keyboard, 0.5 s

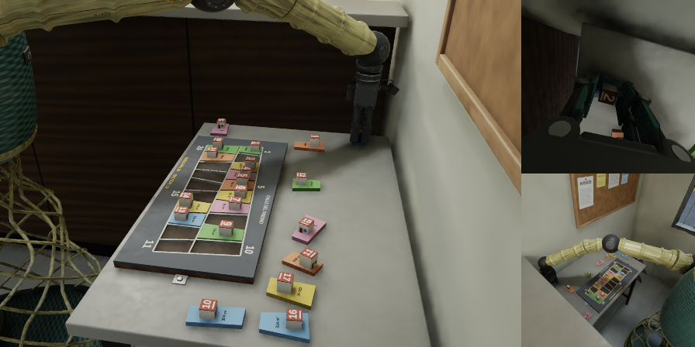R 283 510 1147, -1 100 0, -21 0 -98, 40. Base. Camera 541, 1 49 87, 100 -1 0

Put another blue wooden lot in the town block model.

> f1 w1 x40
